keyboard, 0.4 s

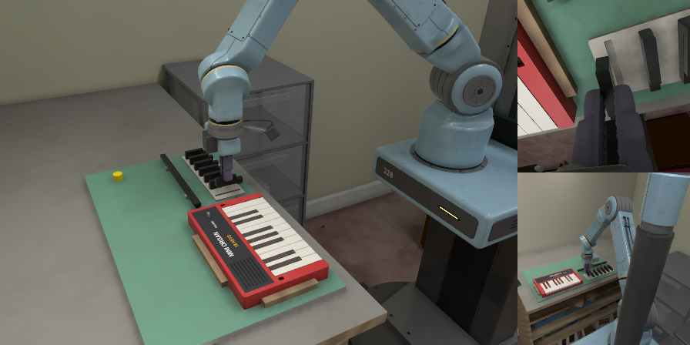R -62 448 784, 0 100 0, -38 0 93, 8. Base. Camera 514, 0 49 87, 100 0 0

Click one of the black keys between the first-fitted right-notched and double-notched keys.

> d25 r19 s52 e40 x8
